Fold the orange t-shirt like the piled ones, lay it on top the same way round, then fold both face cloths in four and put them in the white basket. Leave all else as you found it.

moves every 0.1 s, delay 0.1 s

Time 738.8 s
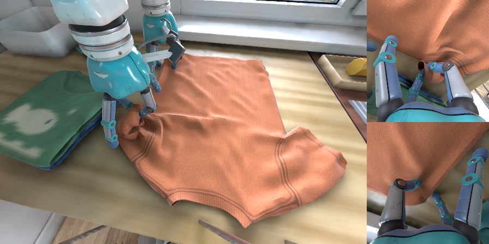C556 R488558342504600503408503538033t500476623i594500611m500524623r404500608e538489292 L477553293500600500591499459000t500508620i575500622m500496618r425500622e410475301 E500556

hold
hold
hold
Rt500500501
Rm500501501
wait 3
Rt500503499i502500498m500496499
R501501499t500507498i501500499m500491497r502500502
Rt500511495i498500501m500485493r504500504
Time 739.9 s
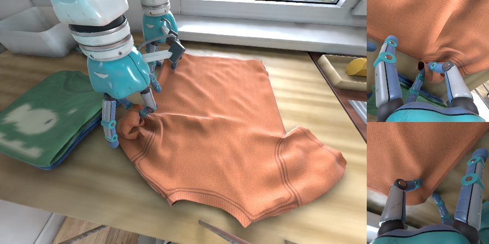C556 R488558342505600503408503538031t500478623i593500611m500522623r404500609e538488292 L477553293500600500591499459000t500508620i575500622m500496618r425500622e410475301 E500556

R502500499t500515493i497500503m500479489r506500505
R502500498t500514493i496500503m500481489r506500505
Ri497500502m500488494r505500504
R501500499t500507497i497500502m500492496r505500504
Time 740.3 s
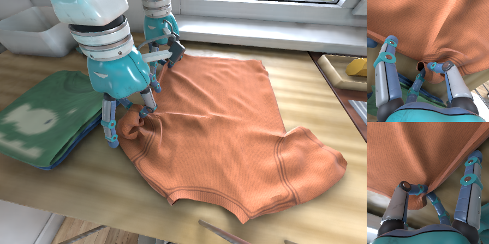C556 R489558341504600503408503538001t500491617i588500615m500505615r410500614e539489292 L477553293500600500591499459000t500508620i575500622m500496618r425500622e410475301 E500556

R501500499i495500503m500491496
R502501499t500509496i495500503m500490495r503500502
R502501498t500509496i495500503
R502501498t500510496i495500503m500489495r501500501
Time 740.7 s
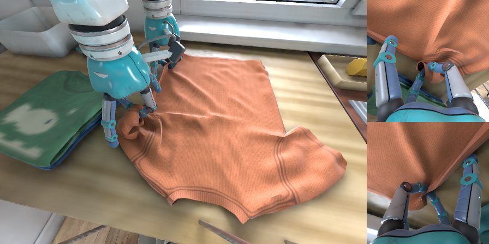C556 R489558341504600503408503538000t500491619i584500618m500505616r414500617e540490293 L477553293500600500591500459000t500508620i575500622m500496618r425500622e410475301 E500556

R503502499t500509496m500490496r502500501
R503502499t500511494m500487493
R503502498m500486492r501500500
R503502498t500512493m500485491
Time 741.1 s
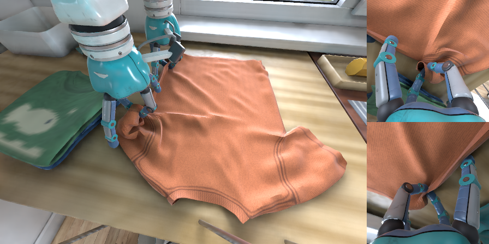C556 R489558341504600503408503538000t500492620i581500620m500505617r419500620e541490293 L477553293500600500591499459000t500508620i575500622m500496618r425500622e410475301 E500556

R503501498
hold
R503502499
R503501499
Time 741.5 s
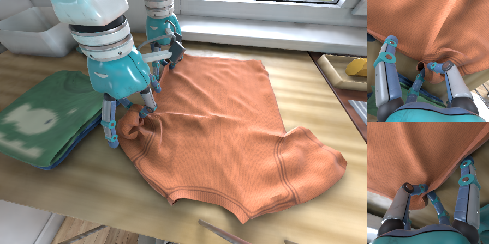C556 R490558341504600503408503538000t500492620i580500620m500506618r420500620e542490293 L477553293500600500591499459000t500508620i575500622m500496618r425500622e410475301 E500556

R503501499
R502501499
hold
hold
hold
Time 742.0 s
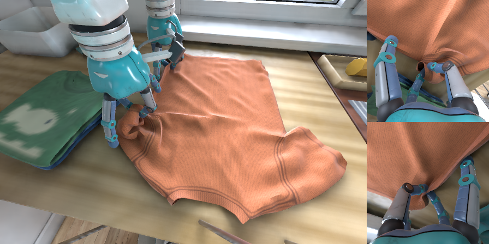C556 R491558340504600503408503538000t500492621i580500620m500506618r420500620e543490294 L477553293500600500591499459000t500508620i575500622m500496618r425500622e410475301 E500556

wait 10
R501500499 L500496499
R502498499 L499493499
R502496500t500512492 L498490499
R501494500 L498488498
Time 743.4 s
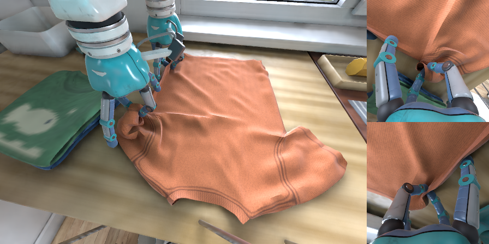C556 R491558340504600503408503538000t500492621i580500620m500505618r420500620e544490294 L477552293500600500591500459000t500508620i575500622m500496618r425500622e409474301 E500556

R501491500i499500500 L499485497
R502490500 L499483497
R502490500i499500500 L498482497
R502491499i497500501 L499483496
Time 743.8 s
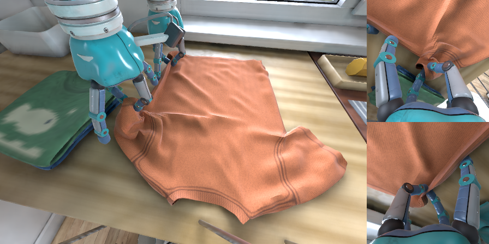C556 R492555341504600503408503538000t500492621i579500621m500505618r420500620e545489295 L476546292500600500591499458000t500508620i575500622m500496618r425500622e408470301 E500556

R503491499 L500483496500499499500
R504491499500499501500 L500483495
R505491499499499501500 L501484494500499499500
R505492498499499501500 L502484494500499499500
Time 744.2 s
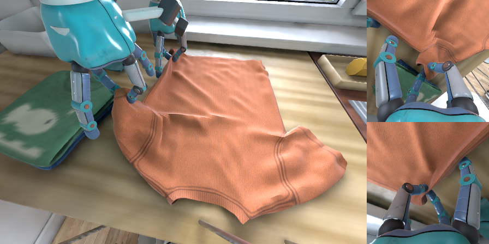C556 R493552341504600503407502538000t500492621i576500621m500505618r420500620e548488296 L476539291501600500591499459000t500508620i575500622m500496618r425500622e407466301 E500556

R506493498 L502485494500499499500
R506494498499499500500 L502487494t500488492
R504495499 L502490495500499500500
R503495499500499501500 L501493496
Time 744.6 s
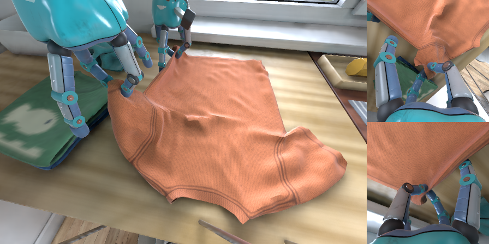C556 R495549340503600502407502536000t500492621i576500621m500505618r420500620e552488297 L477533288503600500592497460000t500508620i575500622m500496618r425500622e406463301 E500556

L501496497
L501497499500500499500
hold
hold
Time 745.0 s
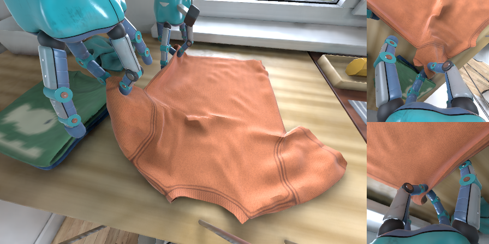C556 R496548340502600502407501536000t500492621i576500621m500505618r420500620e554488298 L477532288503600500592497461000t500508620i575500622m500496618r425500622e406462301 E500556

hold
hold
hold
hold
L500499499
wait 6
R501498499 L503498498
R502498499 L506497497
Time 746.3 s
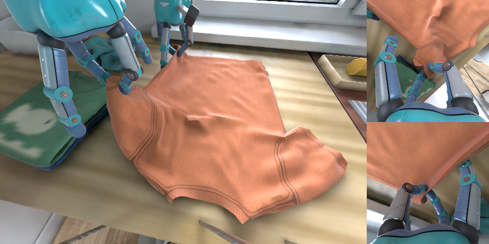C556 R496548340502600502407501536000t500492621i576500621m500505618r420500620e554488298 L477532288504600500592497461000t500508620i575500622m500496618r425500622e406462301 E500556

R504497499 L509496497
R505497498 L512496496499500499500e512498503
R506497498 L514496495
R507496498500500501500 L516496494500500499500
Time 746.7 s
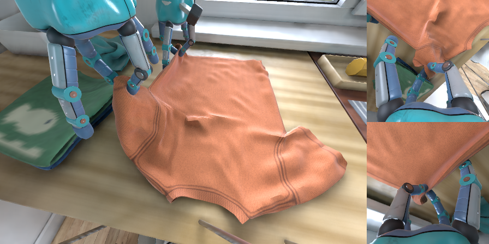C556 R497548340502600502407501536000t500492621i576500621m500505618r420500620e556488298 L481531287504600499592496461000t500508620i575500622m500496618r425500622e410462302 E500556

R508497498 L517497495500499499500
R507497497 L518498495
R507498497 L517498494500500498500
R507498498500500501500 L517498495
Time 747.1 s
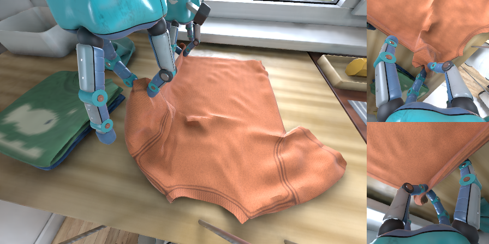C556 R500547339501600502407500536000t500492621i576500621m500505618r420500620e560489298 L488530285505600499592495462000t500508620i575500622m500496618r425500622e417462304 E500556

R507499498 L517500495500500498500
R507499498 L517501495
R507500497499499500500 L517502495500499499500
R507501497 L517503495500499498500
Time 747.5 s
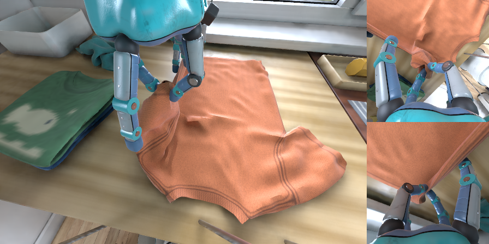C556 R503547338500600502407500536000t500492621i576500621m500505618r419500620e564489298 L496531283508600498592492462000t500508620i575500622m500496618r425500622e424464304 E500556

R507501498 L517505495
R507501498 L516506494499500498500
R507501498 L516506495
R507501498499499500500 L516507495500499498500
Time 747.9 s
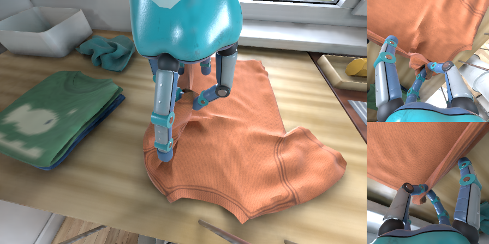C556 R506548338500600501406500535000t500492621i576500621m500505618r419500620e567490298 L503533281510599498592490463000t500508620i575500622m500496618r425500622e430467305 E500556

R506501498 L516507495
R506502498 L515507496
R506502498 L515507496500500499500
R505502498500499500500 L514508496500499498500
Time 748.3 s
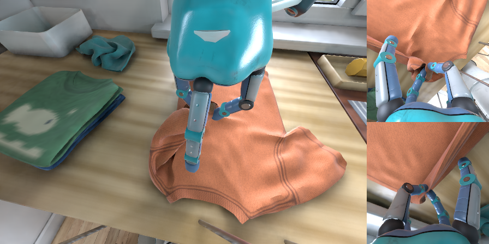C556 R509549337500600500406500534000t500492621i576500621m500505618r419500620e570491298 L510537279512599497592488463000t500508620i575500622m500496618r425500622e437470304 E500556

R505501498 L514509495
R505502498 L514510496
R505502498 L514510496500500499500
R505502498500499500500 L513511496500500498500
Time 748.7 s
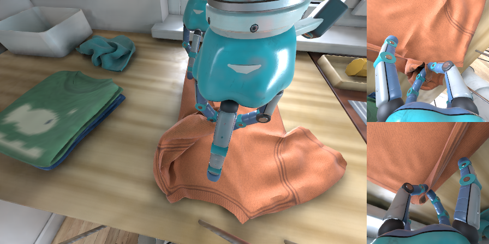C556 R511551337500600500406500533000t500492621i576500621m500505618r419500620e572492297 L516541278513599497592487464000t500508620i575500622m500496618r425500622e443474303 E500556

R505503498 L513511496
R506503498 L513511496500499499500
R506503498 L513511496
R505502498 L512511497500500499500
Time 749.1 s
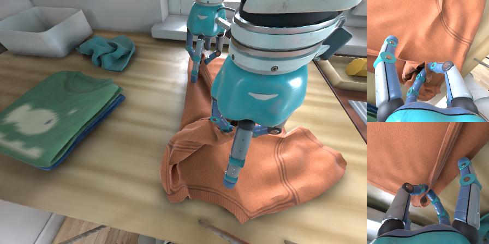C556 R514553336500600500405500532000t500492621i576500621m500505618r419500620e574493297 L522547276515599497592485465000t500508620i575500622m500496618r425500622e448478301 E500556

R505502498 L511509497500500498500
R505502499 L509508497
R504502499 L506507498
R502501499 L505505499
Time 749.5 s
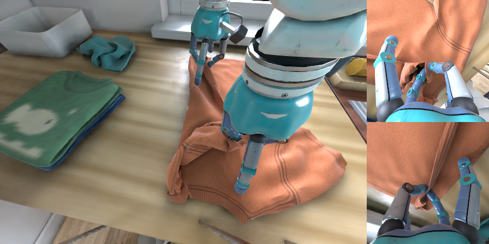C556 R516554336500600500405500532000t500492621i576500621m500505618r419500620e576494296 L527551275517599497592483465000t500508620i575500622m500496618r425500622e451482299 E500556

hold
hold
hold
L500499499
hold
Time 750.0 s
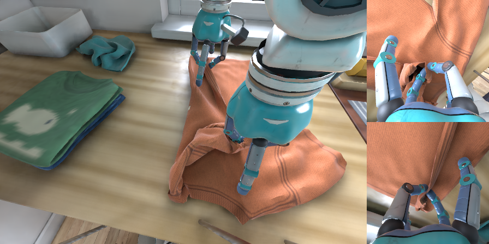C556 R517555335500600500405500532000t500492621i576500621m500505618r419500620e577495296 L528553275517599497592483465000t500508620i575500622m500496618r425500622e453483298 E500556

hold
L498496500
R500497500 L495493501
R499497500 L493490502
R499496500 L490488503500501501500
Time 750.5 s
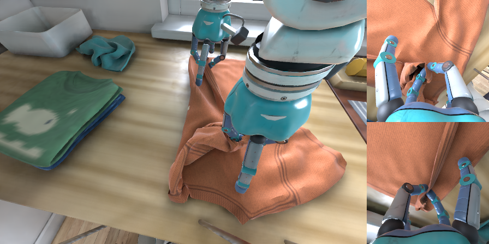C556 R516554336500600500405500532000t500492621i576500621m500505618r419500620e577495296 L527551276517599497592483465000t500508620i575500622m500496618r425500622e452482299 E500556

R498496499 L487486504
R498496499 L486484504500500502500
R497496499 L485484505
R497495500 L484486505500500502500
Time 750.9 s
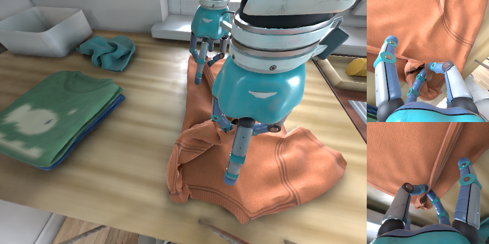C556 R516553336500600500405500532000t500492621i576500621m500505618r419500620e576494296 L521545278515599497592485465000t500508620i575500622m500496618r425500622e447478301 E500556

R497495500 L483487505
R497495500 L483486505500500502500
R496496500 L482486506500500502500
R495495500 L481487506500500502500
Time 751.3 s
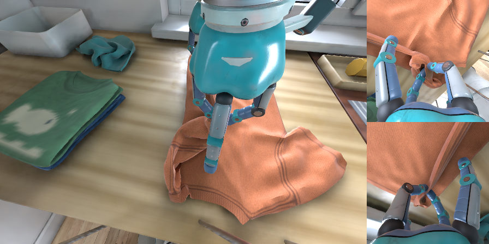C556 R514552336500600500405500533000t500492621i576500621m500505618r419500620e575493297 L514540280513599497593487464000t500508620i575500622m500496618r425500622e441474303 E500556

R495495500 L481488505500500502500
R495495500 L481489505500500502500
R495496500 L481491505500500502500
R495496501 L480494505501500502500
